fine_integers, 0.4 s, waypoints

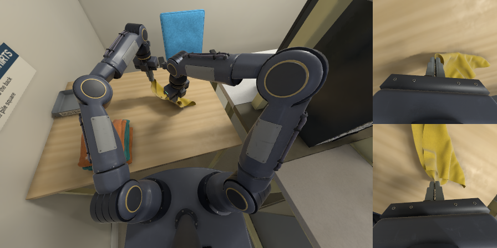R 486 14 115, 21 14 -97, 64 -77 2, 2. L 644 140 124, 2 -3 -100, -25 -97 3, 2. Base. Head -5 58. Camera 42 -5 585, 53 -5 -85, -9 -100 0
48615,1434,11509,-28713,-10362,-3752,209,64442,14029,12428,30871,-3873,395,217,0,0,0,-858,10130

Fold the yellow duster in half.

50234,-665,15036,-27993,-12806,-4146,0,63946,14680,15445,30447,724,1218,0,0,1,2,-860,10129
